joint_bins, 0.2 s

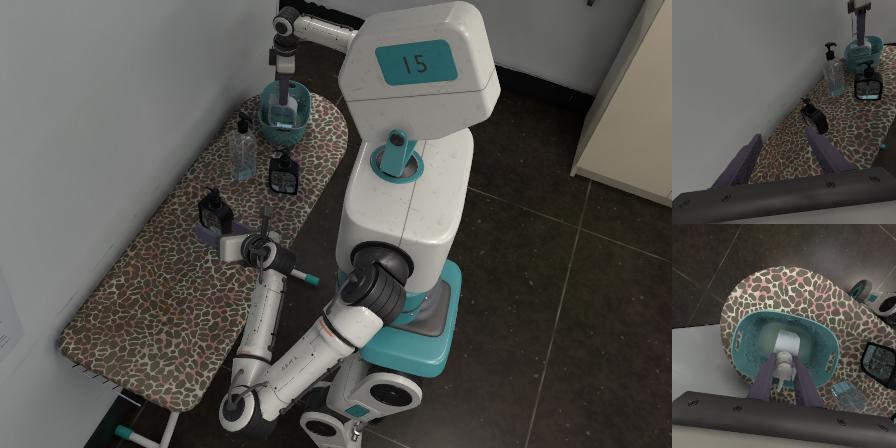R joints 48 66 -45 62 73 -88 -28, 455 -591 825, 0 0 -100, -31 95 0, 29. L joints 39 41 -69 138 9 -65 -149, 429 9 934, 68 -51 -52, -71 -64 -30, 80. Torso joints 361. Base. Camera 48 920 2207, 8 -62 -78, -96 -25 10

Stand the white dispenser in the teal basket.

126 126 128 126 128 131 127 101 128 128 128 128 128 128 128 159 128 128 128 128
